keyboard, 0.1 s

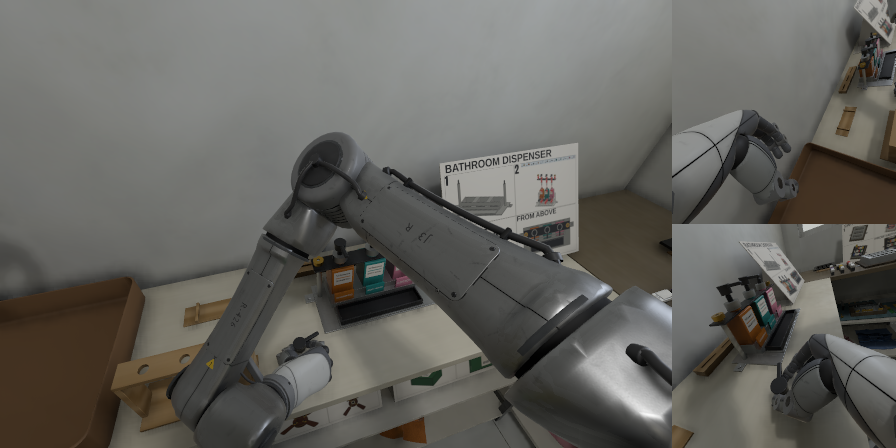R -70 559 304, -27 68 68, 95 10 28, 8, tips 16 34 134, 17 68 135, 7 48 68, -11 47 60. L -532 251 271, 0 100 0, -31 0 -95, 40, tips 14 -23 134, 26 -79 135, 7 -79 135, -11 -43 71. Base. Head -16 39. Camera 579, 0 62 78, 100 0 0

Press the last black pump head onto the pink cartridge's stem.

R> f3 x8
